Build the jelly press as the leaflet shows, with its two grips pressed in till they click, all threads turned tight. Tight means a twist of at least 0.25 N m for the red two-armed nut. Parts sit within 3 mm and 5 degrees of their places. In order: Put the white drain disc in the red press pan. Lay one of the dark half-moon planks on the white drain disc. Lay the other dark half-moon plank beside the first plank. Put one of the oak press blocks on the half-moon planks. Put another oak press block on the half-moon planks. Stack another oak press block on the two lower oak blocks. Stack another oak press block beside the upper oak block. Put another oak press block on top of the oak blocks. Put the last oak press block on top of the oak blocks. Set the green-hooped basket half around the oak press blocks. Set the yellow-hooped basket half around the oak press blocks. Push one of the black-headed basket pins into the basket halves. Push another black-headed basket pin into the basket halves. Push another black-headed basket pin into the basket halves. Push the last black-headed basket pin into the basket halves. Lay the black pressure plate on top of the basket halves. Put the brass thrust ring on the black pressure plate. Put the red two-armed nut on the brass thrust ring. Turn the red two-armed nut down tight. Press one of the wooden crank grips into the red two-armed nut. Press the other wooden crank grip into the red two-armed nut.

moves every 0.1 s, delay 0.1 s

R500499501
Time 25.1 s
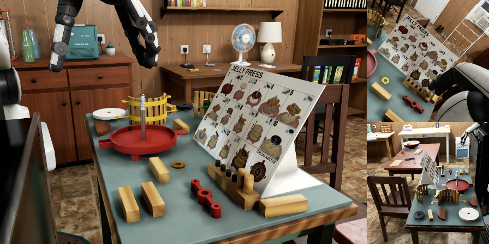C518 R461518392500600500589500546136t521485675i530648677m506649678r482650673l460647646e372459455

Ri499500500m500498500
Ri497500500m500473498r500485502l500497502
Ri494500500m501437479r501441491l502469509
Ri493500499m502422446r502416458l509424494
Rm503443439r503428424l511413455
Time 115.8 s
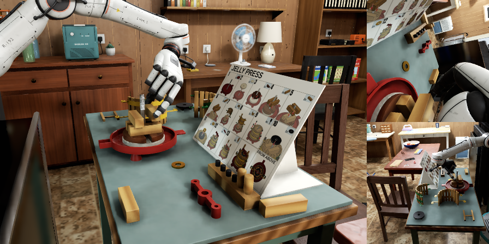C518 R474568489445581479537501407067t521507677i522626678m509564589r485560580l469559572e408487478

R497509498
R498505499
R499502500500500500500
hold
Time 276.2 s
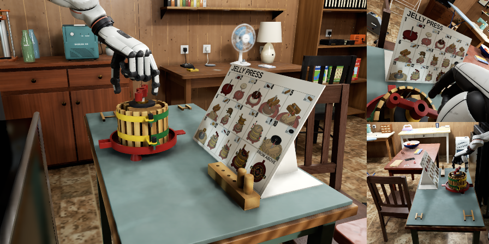C518 R462551483503600502596497472071t521503676i521629678m509562605r486557594l469556584e338459439

R495499500
R495500500
R495500499
R495499499
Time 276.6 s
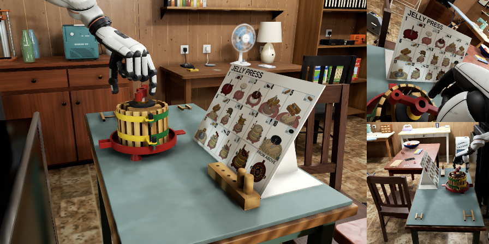C518 R460551483503600502596497472070t521503677i521629678m509562605r486557594l470555584e337459439

R494499499
R494499499
R495499499
R495499499
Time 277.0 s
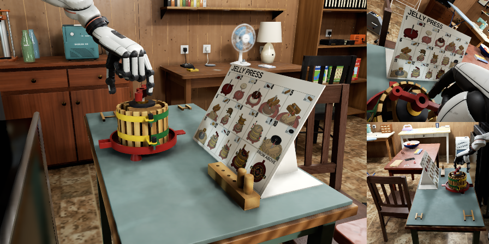C518 R458551483503600502596497472070t521503677i521629678m509562605r486557594l470555584e335459438

R491500498
R487500496
R482499496500499500500
R479499498500498500500
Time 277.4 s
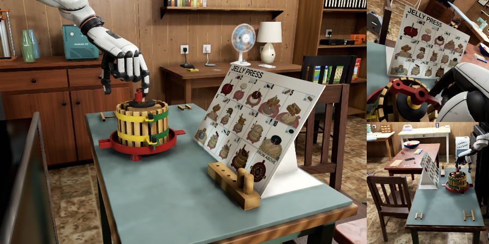C518 R454551482504600502596497472071t521503677i522631678m509562605r486557594l470555584e332458436

R476499504
R476500511500498501500i500497501
R480500519i500496501
R487500524500498501500
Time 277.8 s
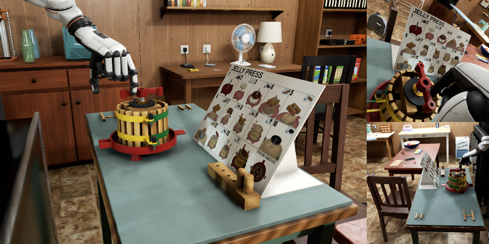C518 R444551485504600502597497475072t521503677i521631678m509562605r486557594l470555584e325457433

R497501527
R505501526500498501500i501498500
R513500523500498501500
R520499517500498500500i501500500
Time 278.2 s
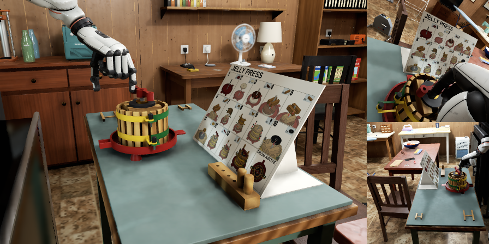C518 R443551496503600502597498477069t521503677i521627678m509562605r486557594l470555584e329458436

R525499510501497500500i500502500
R528499502i500503500
R527499492501498499500
R524500485500498499500i500503500
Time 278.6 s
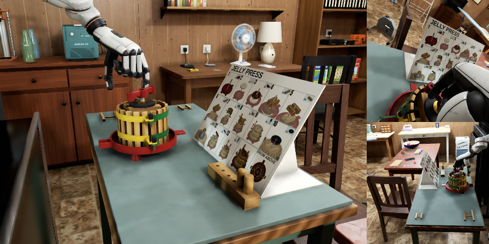C518 R454551500502600502598499480070t521503677i521627679m509562605r486557594l470555584e337459442

R518499477500498499500i500503499
R511499473i500503499
R502498470501499499500
R494499471500498499500
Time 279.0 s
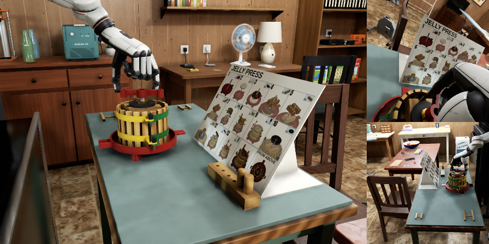C518 R461551490502600502599498483071t521503677i522629678m509562605r486557594l470555584e340460441

R486500473
R479500478500499500500
R474500486500499500500
R471500494499498500500i499499500
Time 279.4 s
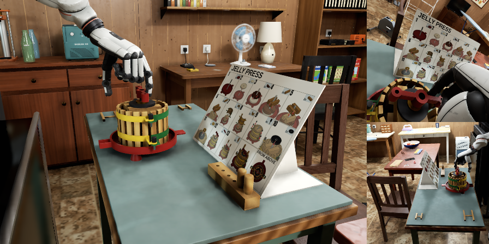C518 R455552480503600502599498486072t521503677i522632677m509562605r486557594l470555584e332458435

R472500504499498501500i499497501
R475499511
R480500519500499501500i500496501
R487500524500498501500i500495501
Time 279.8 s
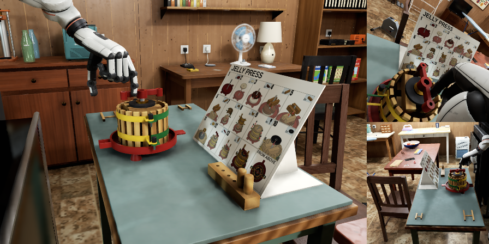C518 R443552482503600502599497488072t521503677i521631678m509562605r486557594l470555584e323457431

R496500527500498501500
R505500526500498501500i501498500
R513501523500498501500
R520500519500497500500
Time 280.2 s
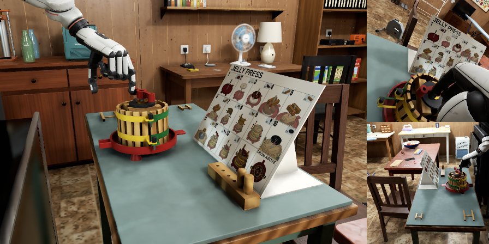C518 R443552494502600501599498490069t521503677i521626679m509562605r486557594l470555584e326457434

R525500511
R527499502501498500500i501503499
R527499493501498500500
R525499485i500504499
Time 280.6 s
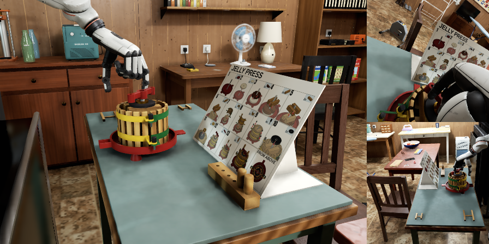C518 R454552498501600501600499494069t521503677i522626678m509562605r486557594l470555584e335459439

R519499478501498499500i500504500
R512499473500498499500
R502499471500498499500i499503500
R495499471
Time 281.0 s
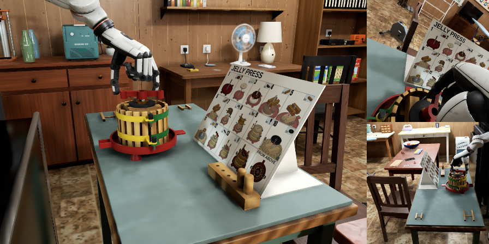C518 R461552488501600501600499497071t521503677i522629678m509562605r486557594l470555584e338459439

R487500473500499499500
R480500478500499500500i499500500
R474500486500499500500
R471500493499498500500i499497501
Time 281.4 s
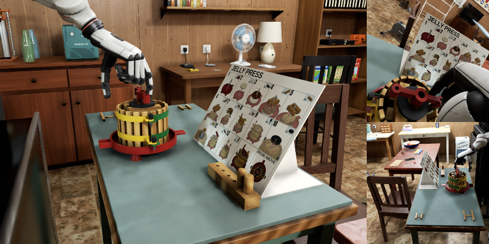C518 R455553478502600502600498499072t521503677i521633678m509562605r486557594l470555584e331458434

R472500503
R475500511499499501500i500495501
R480500519500498501500
R486500523500498501500i501495500
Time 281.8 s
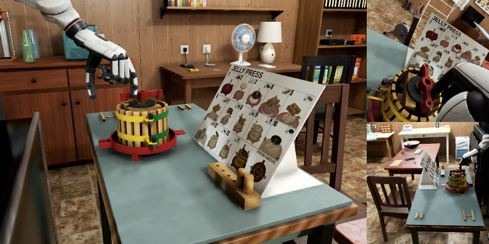C518 R443553482502600501600498502071t521503677i520630678m509562605r486557594l470555584e321457430

R495500526500498501500
R504500527500498501500
R513501524500498501500
R518500519500498500500i501502500
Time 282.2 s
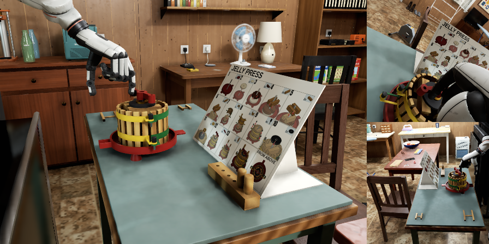C518 R443553492502600500600498504069t521503677i521626678m509562605r486557594l470555584e324457432

R513500510
R504499502501499500500i501503500
hold
Ri500502500
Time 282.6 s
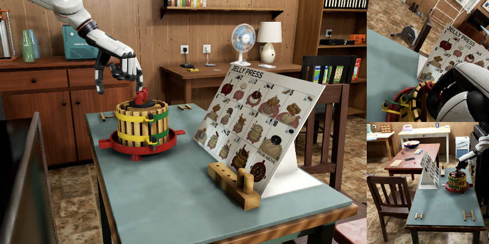C518 R447553496501600500600499506070t521503677i522627678m509562605r486557594l470555584e330458436

Ri500502500
Ri499502499
Ri499502499
R500500498
Ri500503500
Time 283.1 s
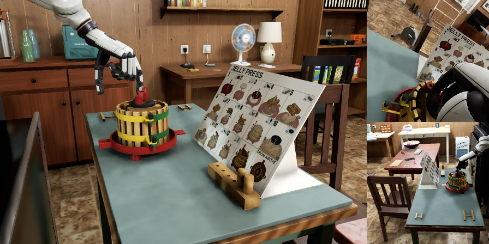C518 R447553496501600501600499506070t521503677i521628678m509562605r486557594l470555584e330458436

R500499499
Ri500502500
hold
hold
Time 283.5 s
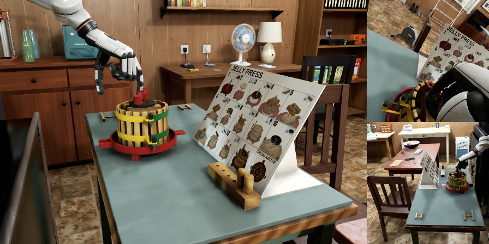C518 R447553495501600501600499506071t521503677i521630678m509562605r486557594l470555584e330458435

R509500500
R521500501500499500500
R527500496500498500500
R526499489500498500500
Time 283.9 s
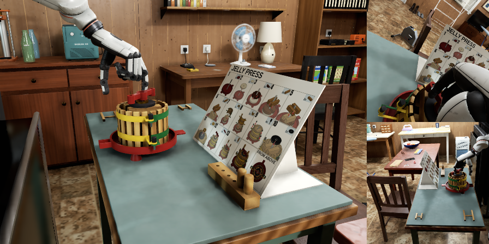C518 R453553496501600501600499507071t521503677i521629678m509562605r486557594l470555584e333458437

R521499480
R514499475501499499500
R506499472500498499500
R498499470500498499500
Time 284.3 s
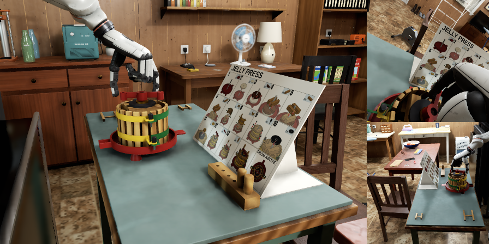C518 R461553487501600501600499509071t521503677i522630678m509562605r486557594l470555584e338459438

R489500472
R482499477500499500500i499500500
R476500484499498500500i499498501
R473500491
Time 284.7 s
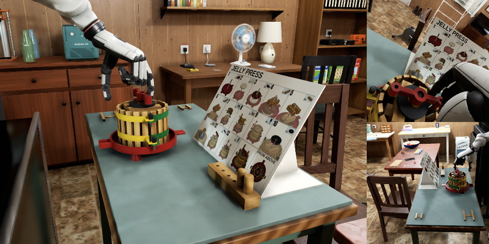C518 R456553476501600501599499512072t521503677i521632678m509562605r486557594l470555584e331458434

R472500500500499500500i499496501
R473500508500498501500i500496500
R478500516499498501500i500495500
R484500522499498501500i501496500
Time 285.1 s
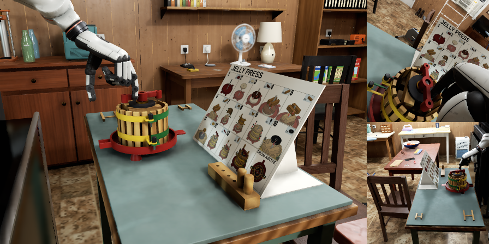C518 R445554477502600501599498514071t521503677i520630678m509562605r486557594l470555584e321457430

R493500526500498501500
R501501527500498501500
R510501525500498501500i501500500
R517500521i502501500
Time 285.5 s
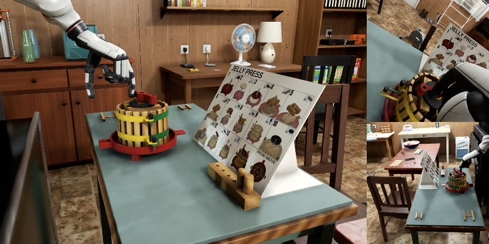C518 R443554488501600500599499517069t521503677i520626678m509562605r486557594l470555584e323457431

R523499513501498500500i501502500
R527499506501497500500i501503500
R527499498i500504500
R525500490501498499500
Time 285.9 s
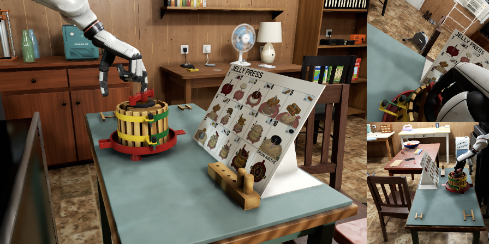C518 R453554494500600500598500520069t521503677i522627678m509562605r486557594l470555584e333458436

R519499485i500503499
R512499484500499499500
R507498486i499503499
R503499489
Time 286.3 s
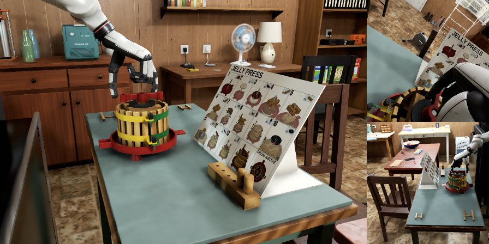C518 R460554488500600500598500522071t521503677i522629678m509562605r486557594l470555584e338459437

R502499492500499500500i499502500
R503499497500498500500
R506500500500498499500
R509500501500497499500i499500500
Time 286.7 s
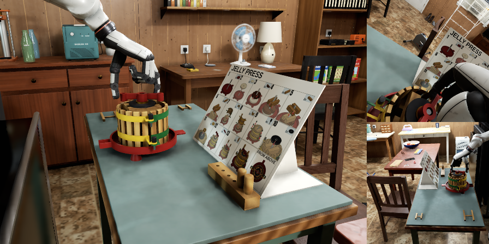C518 R462554486501600500597499524071t521503677i522631678m509562605r486557594l470555584e338459437

R510499502
R511498502500499500500t501502500i500496500
R507499502t501509501i501489501m500500497r500500497l500500498
Rt501516501i501483501m500500495r500500496l501500496
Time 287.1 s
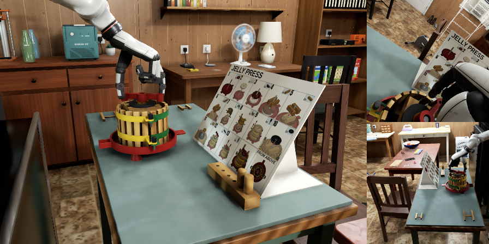C518 R467554487501600499596500527071t521503677i521629678m509562605r486557594l470555584e342460438

Rt501500500i500503500m500500501r500500501l500500501
Rt501494499l500500502
Rt501489498
Rt501493499i500503500
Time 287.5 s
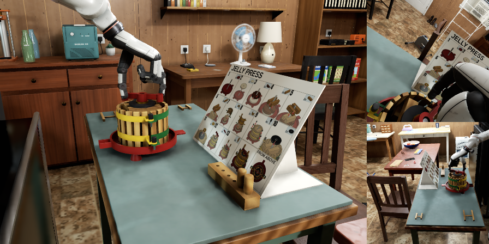C518 R467554487501600500596499527068t521506677i521628678m509562605r486557594l470555584e343460438

hold
R498499500
hold
hold
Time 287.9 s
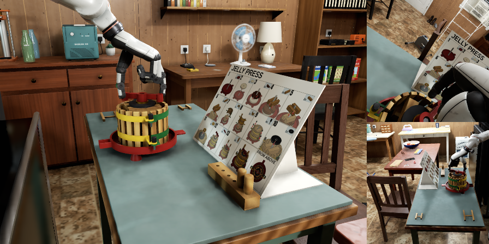C518 R467554487501600500596499527073t521501676i521629678m509562605r486557594l470556584e343460438

R499500499500507500500t501501500
R499500499500515500500
R499499500500518500500
R499499500500519500500t501502501
